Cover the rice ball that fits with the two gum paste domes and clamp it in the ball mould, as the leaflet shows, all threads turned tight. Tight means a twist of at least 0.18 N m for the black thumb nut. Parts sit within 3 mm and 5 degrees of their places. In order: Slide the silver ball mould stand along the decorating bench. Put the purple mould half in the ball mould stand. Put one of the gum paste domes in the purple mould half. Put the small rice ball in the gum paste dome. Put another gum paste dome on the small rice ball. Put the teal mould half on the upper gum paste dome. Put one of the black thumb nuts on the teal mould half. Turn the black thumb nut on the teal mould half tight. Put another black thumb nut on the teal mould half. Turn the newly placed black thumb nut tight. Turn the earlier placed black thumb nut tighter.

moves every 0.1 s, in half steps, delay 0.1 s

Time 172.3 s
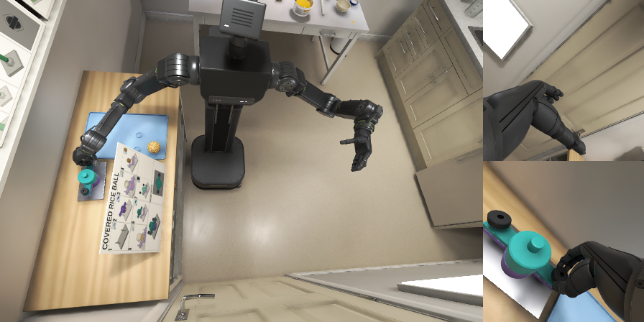C567 R360772346500600500402500482023t512521605i521556605m505556606r492535548l482534543e410729422 L615660325415503448448480583081t513510603i518411604m503411605r489410602l476412586e639714415

R500498502t500499500i500502500m500502500
Rt500495500i500506500m500505500r500500501l500500501
Rt501492500i500508500m500510499r499500503
Ri499507500m500507499r499499503l500499504
Rt501496500r499500505l500500503
Rt500499500l500500502
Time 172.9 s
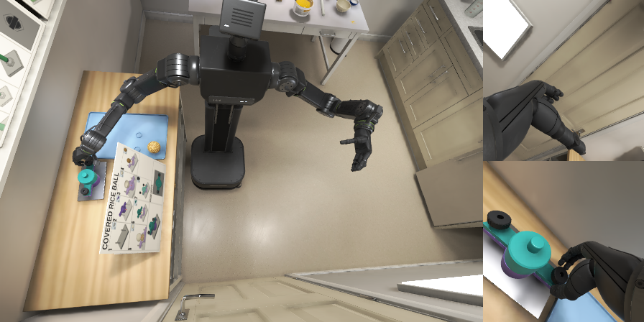C567 R360771346500600500402500482039t512514605i521564605m506565605r492534551l482533545e410729422 L615660325415503448448480583081t513510603i518411604m503411605r489410602l476412586e639714415

Rl501500501
R500500502500492500500r500500502l500500501
R500500502500454500500e487476536
R500500502500410500500l500500501
R501498504500376500500l500500501
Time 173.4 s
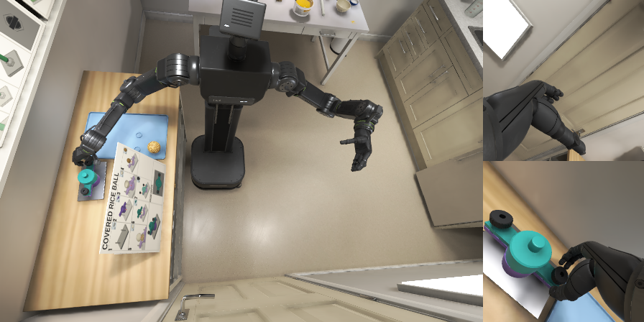C567 R360772346500600501405501470041t512512605i520566605m506566605r492534555l482533548e408727426 L615660325415503448449480583081t513510603i518411604m503411605r489410602l476412586e639714415

R501498504498368498500
R498496502496402501500l501500501
R496494501496444501500
R498496500
hold
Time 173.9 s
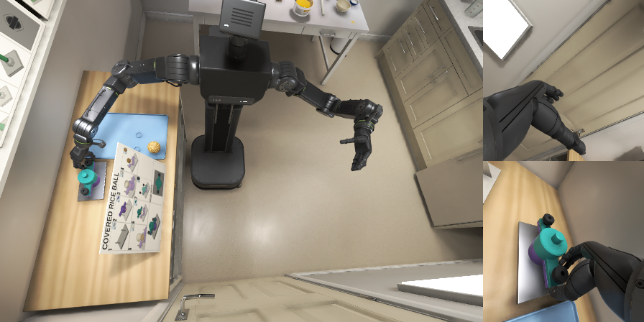C567 R360772347500600501446501416041t512512605i520566605m506566605r492534555l482533549e403716433 L615660325415503448449481583081t513510603i518411604m503411605r489410602l476412586e639714415

hold
hold
Rt500505500i500495500m500496500
hold
Rt500505500i500495500m500496501
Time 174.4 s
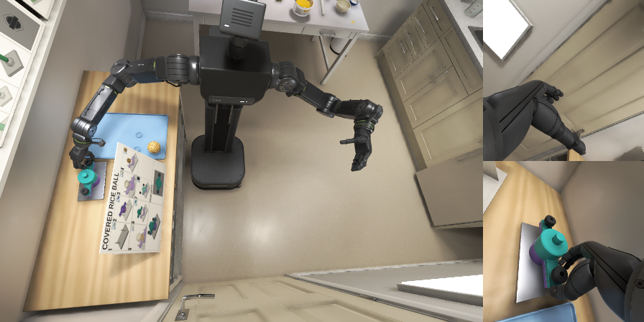C567 R360772347500600500447500415035t512516605i520562605m506563605r492534555l482533549e403716433 L615660325415503448448481583081t513510603i518411604m503411605r489410602l476412586e639714415

Rt500505500i500495500m500496501
Rt500505500i500495500m500495500
Rt500505500i500495500m500494500
Rt500505500i500499500m500494500
Rt500500499m500495500
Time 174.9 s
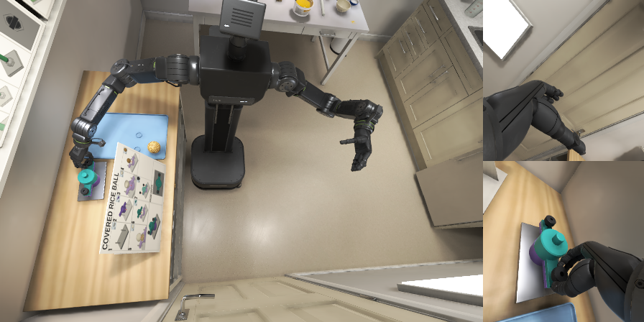C567 R360772346500600500447500415024t512521605i520557606m506557606r492534555l482533549e403716433 L615660325415503448448481583081t513510603i518411604m503411605r489410602l476412586e639714415

Rt501507498i499496499m500497498
Rt502519494i499489497m499492496r500500498l500500499
Rt502524492i498487496m499490495l500500498
Rr500500497
Rm500490496l501500498
Ri499487496r500500498l501500498
R500498502500524500500t503523492m500489496r500500498
R500498502500568500500
R500498502500610500500r500500498l500500498
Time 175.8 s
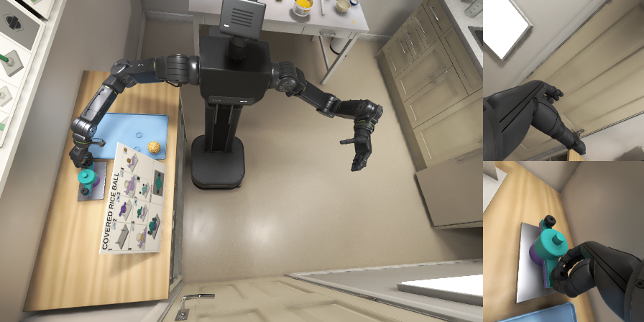C567 R360772347500600501442501419020t512523604i521556605m505556605r492533551l483533546e404718433 L615660325415503448448481583081t513510603i518411604m503411605r489410602l476412586e639714415

R500498500500636502500t504525491i497486496m499487495r500500498
R500496500498620502500t505528489i497485495m499486494r500500498l500500498
R500496500499580504500t506530487i497484494m499485493r500501498l500501499
Rl500501499
hold
